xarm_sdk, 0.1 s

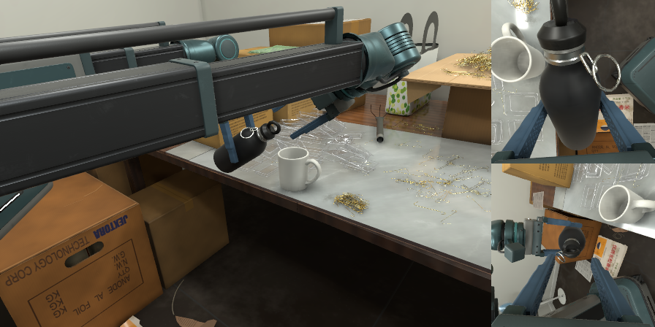R 613 382 224, -62 54 -58, 49 -32 -81, 56. L 518 466 127, 14 -12 -98, -66 -75 0, 70. Camera 515 -265 441, 0 90 -43, 100 -5 -9
right.set_servo_cartesian([613.2, 381.9, 223.5, -125.4, -3.6, 51.5])
right.set_gripper_position(599)
left.set_servo_cartesian([517.9, 466.2, 127.0, -179.9, -10.3, -41.1])
left.set_gripper_position(748)

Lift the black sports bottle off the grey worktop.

right.set_servo_cartesian([598.8, 394.9, 217.9, -126.9, -4.1, 52.1])
left.set_servo_cartesian([517.6, 465.5, 128.3, -179.7, -11.5, -41.1])
left.set_gripper_position(606)
